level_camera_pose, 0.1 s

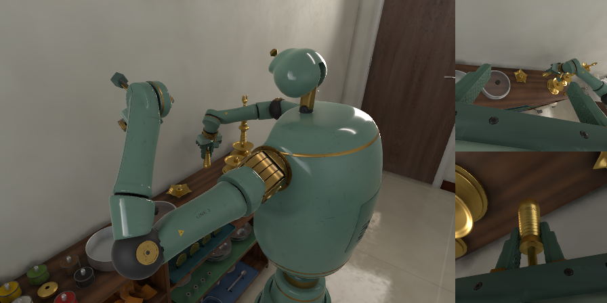R -88 698 1329, -15 96 22, -83 0 -56, 27. L -211 298 788, -26 47 84, 80 -39 46, 110. Base. Camera 1621, 1 45 89, 100 -2 0
R478675582485596522417500444027 L447575447474547584580461546110 B500500500

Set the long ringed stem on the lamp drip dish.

R489669588486596523415500448000 L447575447474547584580462546110
